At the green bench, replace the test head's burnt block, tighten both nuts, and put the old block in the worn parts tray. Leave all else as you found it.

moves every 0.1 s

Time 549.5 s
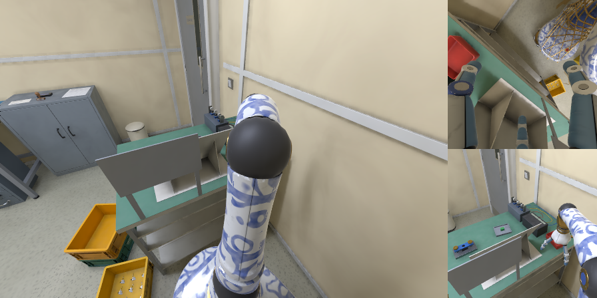C539 R527617374499600500426499432142t500418647i571541647m429541647e514538295 E457538

hold
R500498500
R500492500e500493500
R500485500e500484500
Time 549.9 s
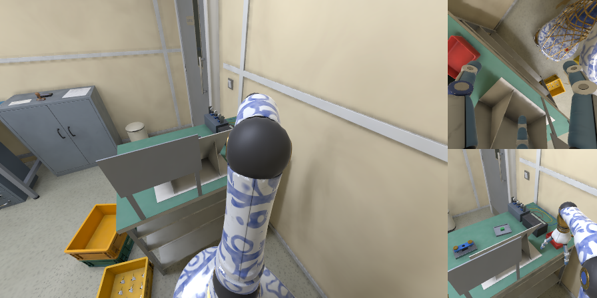C539 R527616374499600500426499432142t500418647i571541647m429541647e514539295 E457538

R500479500e500479500
R500475500e500479500
R500475500e500479499
R500478500e500479500
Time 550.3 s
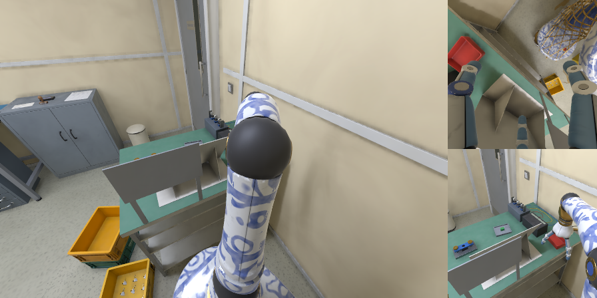C539 R527615374499600500426499432142t500418647i571541647m429541647e514539295 E457538

R500478500e500479500
R500479500e500479500
R500480500e500479500
R500480500e500479500
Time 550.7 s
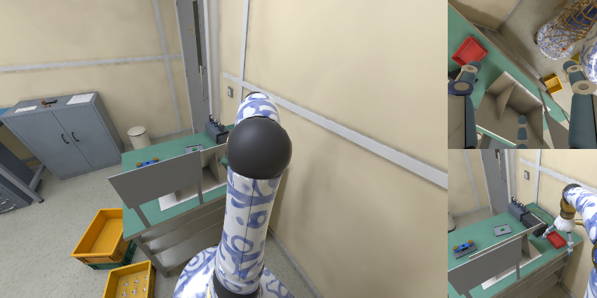C539 R527615374499600500426499432142t500418647i571541647m429541647e514539295 E457538

R500479500e500479500
R500478500e500479500
R500480500e500479500
R500486500e500479501
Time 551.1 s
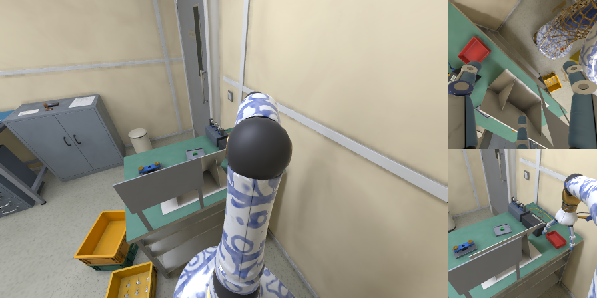C539 R527616374499600500426499432142t500418647i571541647m429541647e514539295 E457538

R500493500e500487501
hold
hold
hold
hold
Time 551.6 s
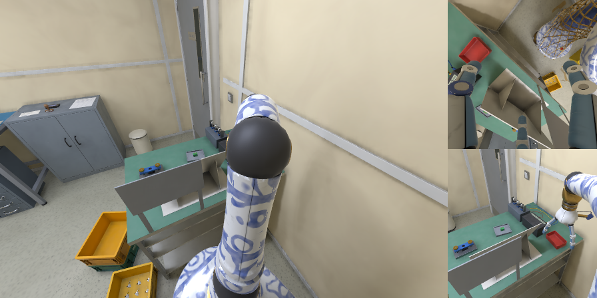C539 R527617374499600500426499432142t500418647i571541647m429541647e514538295 E457538

hold
B503497498
B509490493
B516481487
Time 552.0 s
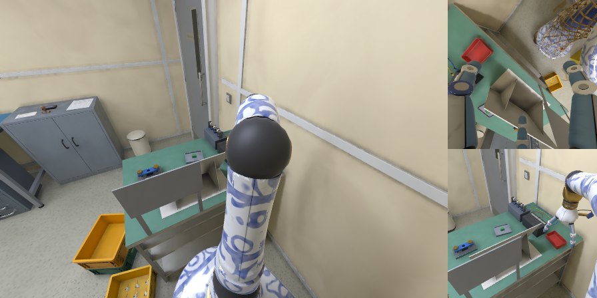C539 R527617375499600500426500432142t500418647i571541647m429541647e514538294 E457538

B524473481
B530465476
B535459472
B539454469
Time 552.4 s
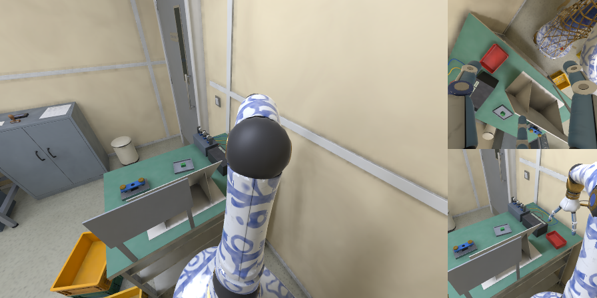C539 R527617374499600500426499432142t500418647i571541647m429541647e513538292 E457538

B542451467
B542450467
B541451467
B539453469
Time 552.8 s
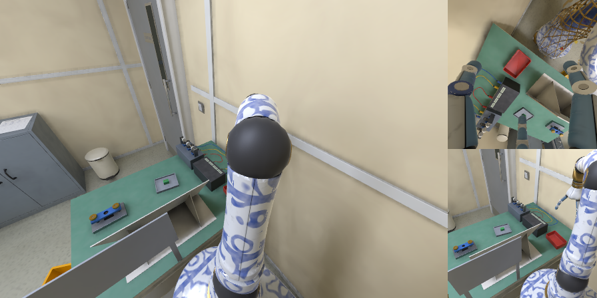C539 R527617374499600500426499432142t500418647i571541647m429541647e513538291 E457538

B536458472
B530465476
B524472481
B517481487
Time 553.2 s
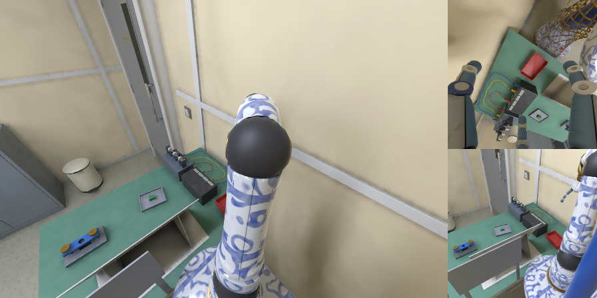C539 R527617374499600500426499432142t500418647i571541647m429541647e514538293 E457538

B509490493
hold
hold
hold
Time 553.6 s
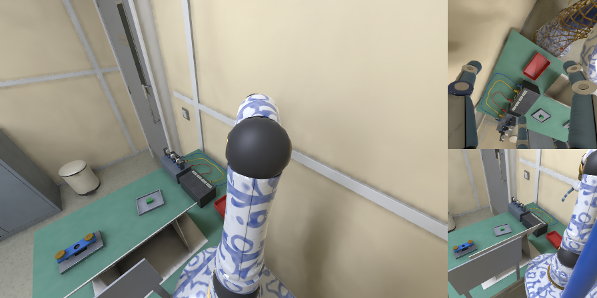C539 R527617374499600500426499432142t500418647i571541647m429541647e514538295 E457538

hold
hold
hold
E509502
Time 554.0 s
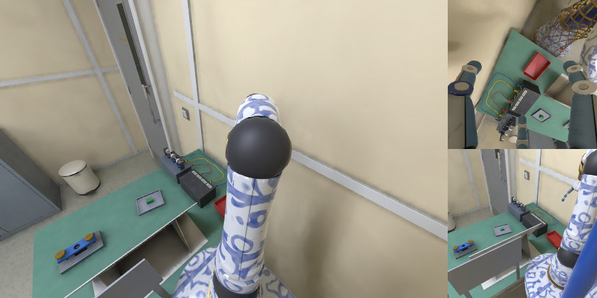C539 R527617374499600500426499432142t500418647i571541647m429541647e514538295 E457538

E533506
E566512
E599519
E623524
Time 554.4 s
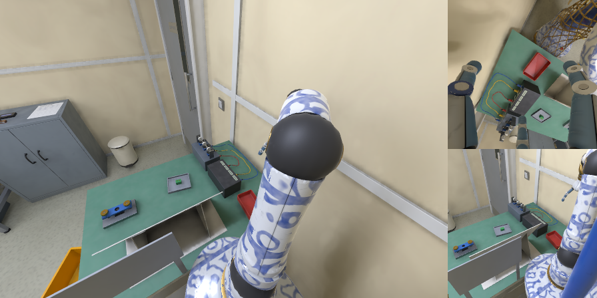C542 R568616362499600500410499456142t500418647i571541647m429541647e533537289 E474542

E635526
E632525
E613521
E582515
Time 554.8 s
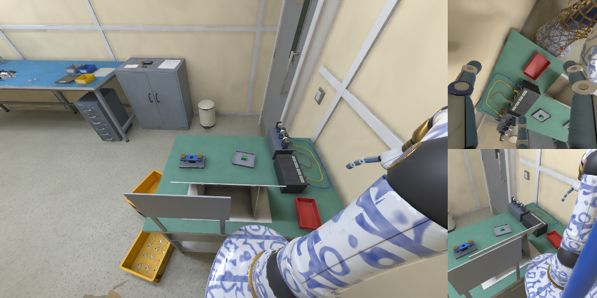C548 R628613309499600500400499509142t500418647i571541647m429541647e561535265 E505547

hold
hold
hold
hold
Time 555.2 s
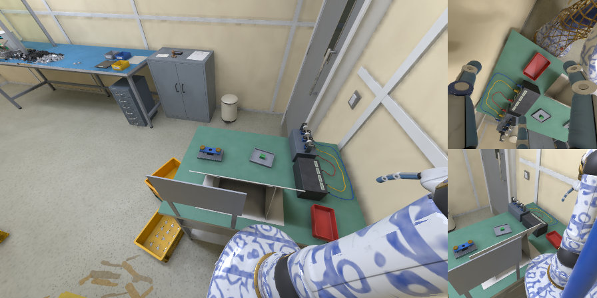C549 R636613295499600500402499520142t500418647i571541647m429541647e564534258 E511549

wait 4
R500500502500501500500
R500501505500502500500
R500502509499504500500
R500503513499506499500
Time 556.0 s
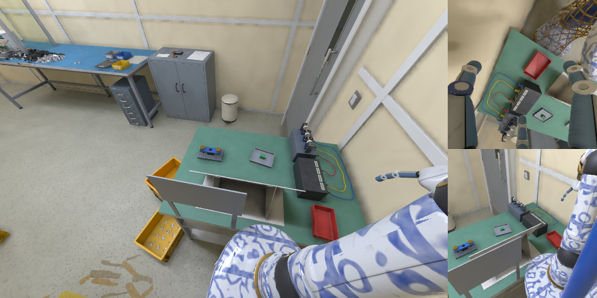C549 R636613297499600500403499523142t500418647i571541647m429541647e565535259 E511549

R500504518500508499500
R500505522500509499500
R499506526499511499500
R497507530499513498500
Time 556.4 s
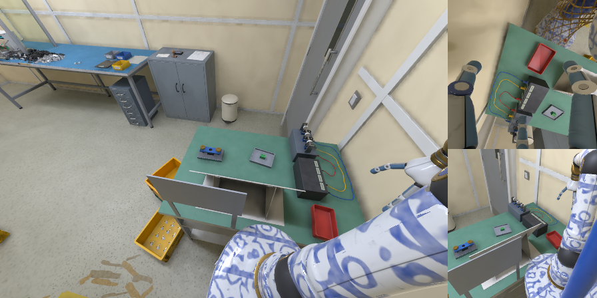C549 R636615306501600499407501536142t500418647i571541647m429541647e568536263 E511549

R495508534500515498500
R493509538501517498500e510506513
R491510542501518497500e511507515
R488512546501519497500e510508518
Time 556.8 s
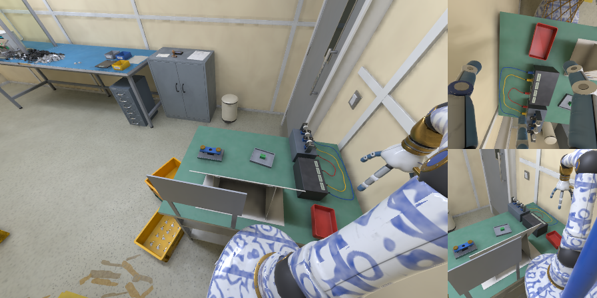C549 R634619322504600498419504558142t500418647i571541647m429541647e572539269 E511549

R484512549502520498500e509509521
R480513552503522498500e507510522
R475515554504524498500e506511524
R470516555505525498500e504512525
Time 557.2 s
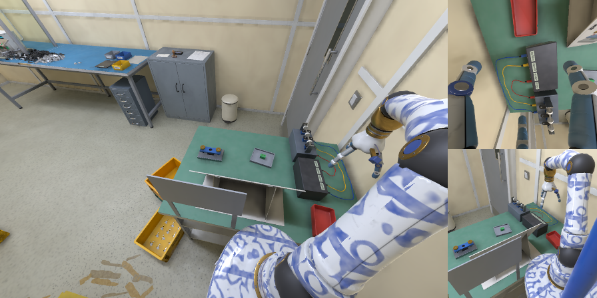C549 R625625344506600499442505581142t500418647i571541647m429541647e576543279 E511549

R465516556506525499500e502513526
R459517556506526499500e500514528
R454517555506527500500e498515529
R449518554507528502500e496516529
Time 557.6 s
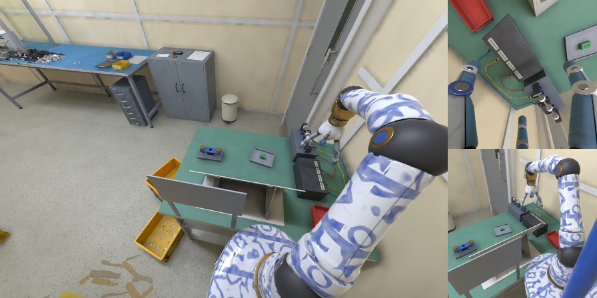C549 R608632368508600503478499597142t500418647i571541647m429541647e576550292 E511549

R445519551508529503500e493517529
R440519548507529504500e490517529
R436519545507529505500e488518528
R433519541507530506500e486519527
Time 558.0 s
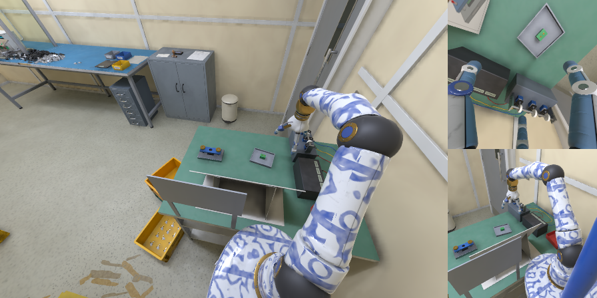C549 R582641389506599509521490597142t500418647i571541647m429541647e572558305 E511549

R430519536506530507500e483519526
R429519532506530509500e481519524
R428519527505529509500e480519522
R428518522504529510500e480520521
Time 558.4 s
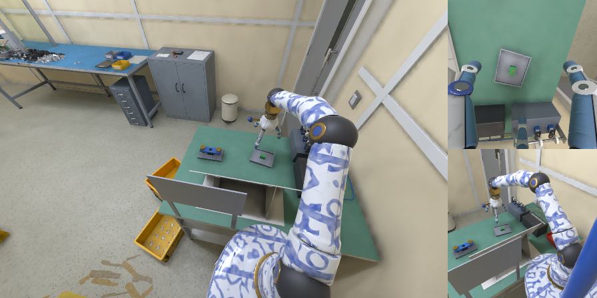C549 R551649402500599515562488577142t500418647i571541647m429541647e564567316 E511549

R430517517502528510500e479520519
R432517513501527511500e478519517
R434517509501526511500e477517514
R436516505500525510500e478517511
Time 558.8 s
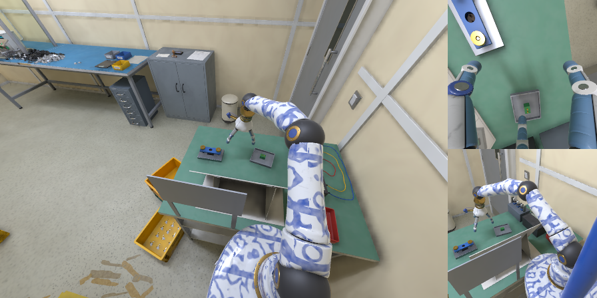C549 R521657408492598518589499545142t500418647i571541647m429541647e554576324 E511549

R440514502499524510500e479517510
R445513500498523510500e480516509
R450513498498521509500e481515507
R454512496498519508500e482513506
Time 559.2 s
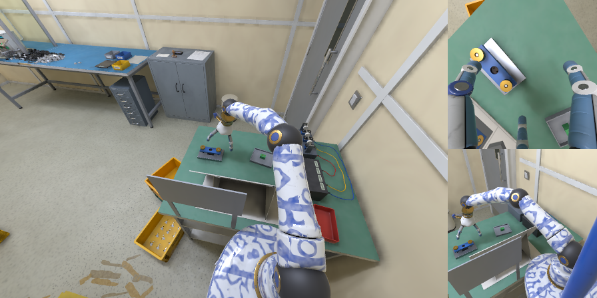C549 R496663409485597518598513512142t500418647i571541647m429541647e544583328 E511549

R459511495497517507500e484512504
R465509495497515507500e485510503
R471509495498513506500e489509503
R475507495498510505500
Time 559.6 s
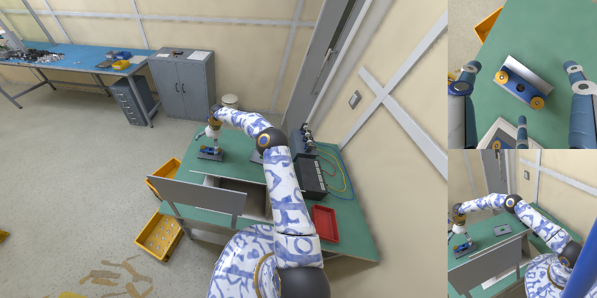C549 R480667407480596518597522488142t500418647i571541647m429541647e537588330 E511549

R481505496498508504500
R486503497499506502500
R492502498499503501500
R496500499500501501500
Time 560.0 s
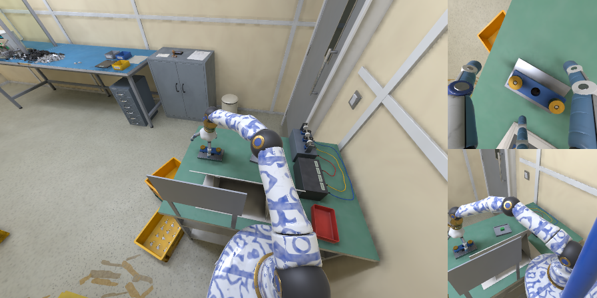C549 R474669405478596518594525479142t500418647i571541647m429541647e534590330 E511549

hold
R501500500
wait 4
R500499500
hold
hold
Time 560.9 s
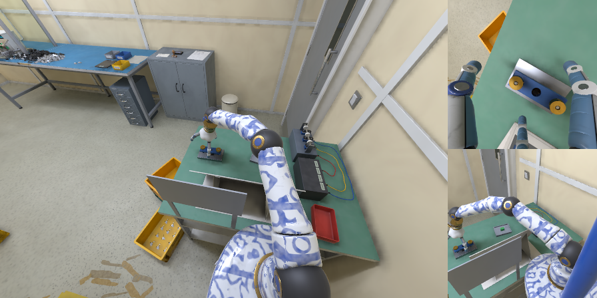C549 R474669405478596518594526479142t500418647i571541647m429541647e534589330 E511549

Rt500502500i503502498m497502498
Rt500507501i515509491m485509491
Rt500512502i525514482m475514482
Rt500513502i523513482m477513482
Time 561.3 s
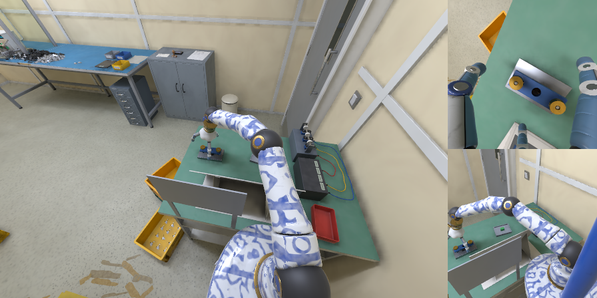C549 R474669405478596518594526479142t500428648i589551635m411551635e534589330 E511549

Rt500512501
Rt500511500
Rt500509499
Rt500508499
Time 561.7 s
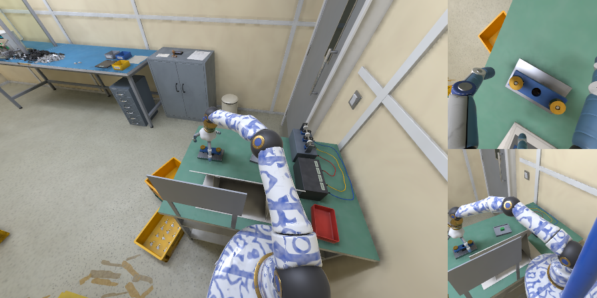C549 R474669405478596518594526479142t500441648i598556627m402556627e534589330 E511549

Rt500506499
Rt500506499
Rt500506498
hold
R501501499t500502498
